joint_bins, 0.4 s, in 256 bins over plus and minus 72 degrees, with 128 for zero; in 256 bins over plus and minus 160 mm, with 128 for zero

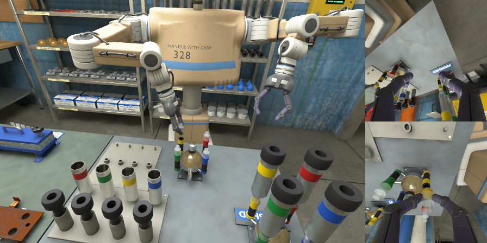R joints 85 24 -92 120 -69 -13 12, 313 -71 911, 6 34 -94, -99 17 0, 16, tips 0 -14 144, 0 19 146. L joints 109 57 -98 138 -72 -2 42, 343 250 1000, 27 -22 -94, 65 76 0, 54, tips 0 36 146, 0 -35 147. Torso joints 525. Base. Camera 950 -104 1357, -84 5 -54, 4 100 3

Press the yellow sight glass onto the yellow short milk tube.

126 127 128 120 130 133 122 3 128 128 128 128 128 128 128 128 128 128 128 128 128 110 128 128 128 128 128 128 128 128 128 128
